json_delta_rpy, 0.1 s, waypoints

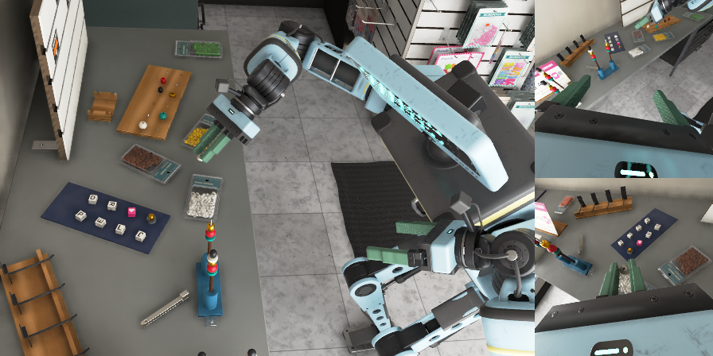R 619 -183 961, 73 31 -61, 38 -92 -1, 18. L 378 191 1072, 60 -62 -50, -79 -53 -30, 110. Base. Camera 830 684 1832, -27 -64 -72, -95 28 11

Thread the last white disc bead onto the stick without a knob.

{"right": {"position": {"x": -2.3, "y": 96.3, "z": 34.0}, "rotation": {"roll": -0.1, "pitch": 0.0, "yaw": 5.6}, "grip": 0.11}, "left": {"position": {"x": 0.0, "y": 0.0, "z": 0.1}, "rotation": {"roll": -0.1, "pitch": 0.0, "yaw": 0.0}}, "base": {"forward": 0.2, "left": -0.1, "turn_left": 0.0}}
